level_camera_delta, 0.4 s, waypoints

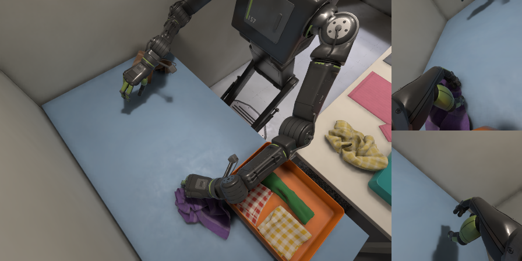R -218 732 541, -29 92 -25, -64 -38 -67, 46, tips 15 16 124, 24 77 126, 6 77 125, -10 41 66, -21 39 59. L 43 815 187, -3 100 1, 95 3 -30, 25, tips 15 -28 123, 23 -68 125, 6 -68 124, -10 -40 65, -21 -39 58. Base. Camera 830, 5 88 46, 100 -5 0

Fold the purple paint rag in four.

R500500500500500500501t500500500r500500500l500500500 L501504500501500501475t501481495i499512497m499510498r500500496l501500497 B500500500
